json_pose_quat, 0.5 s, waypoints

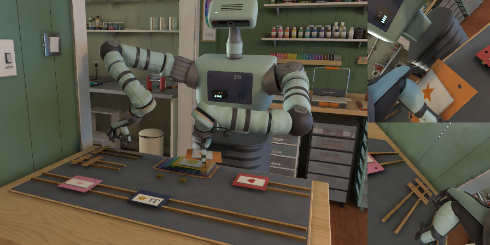R 398 -348 875, 0 -4 -100, 1 -100 4, 25, tips 13 13 91, 13 65 91, 5 37 62. L 367 -14 868, 0 -9 -100, 95 31 -3, 81, tips 13 20 97, 18 -100 98, 4 -100 100. Base. Camera 1408 341 1267, -89 -37 -24, -39 92 2
{"right": {"position": [0.398, -0.348, 0.875], "rotation": [0.019, 1.000, 0.005, -0.002], "gripper": 0.025, "thumb": [0.013, 0.013, 0.091], "index": [0.013, 0.065, 0.091], "middle": [0.005, 0.037, 0.062]}, "left": {"position": [0.367, -0.014, 0.868], "rotation": [0.026, 0.586, 0.809, -0.035], "gripper": 0.081, "thumb": [0.013, 0.020, 0.097], "index": [0.018, -0.100, 0.098], "middle": [0.004, -0.100, 0.100]}, "base": [0.000, 0.000, 0.000]}

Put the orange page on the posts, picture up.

{"right": {"position": [0.398, -0.349, 0.875]}, "left": {"position": [0.321, -0.073, 0.860], "rotation": [0.022, 0.682, 0.730, -0.042], "thumb": [0.014, 0.018, 0.098], "index": [0.018, -0.096, 0.100], "middle": [0.004, -0.097, 0.100]}}
